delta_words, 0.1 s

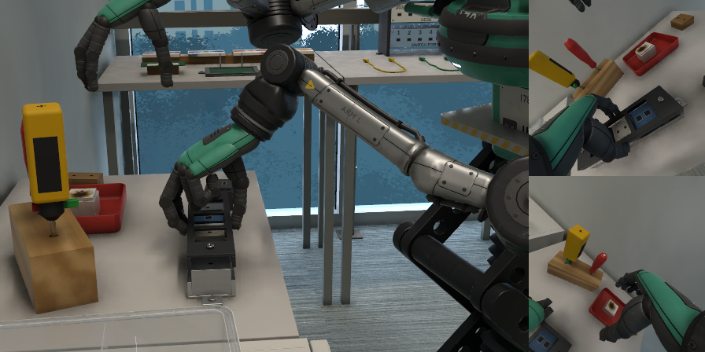R -183 170 980, -1 100 0, -97 -1 -26, 85, tips 15 -3 125, 21 96 125, 4 99 126, -12 99 122, -28 97 106. L -75 340 889, 0 100 0, 100 0 9, 51, tips 15 -14 124, 24 -79 125, 6 -79 125, -10 -43 56, -22 -42 51. Base. Camera 394, 0 30 95, 100 1 0

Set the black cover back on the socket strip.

R right 0 close 7t500503500i500495500m500496500r500495500l500496502 L down 3 close 15t502479497i499510499m499511498r500501501l501501501 B500500500
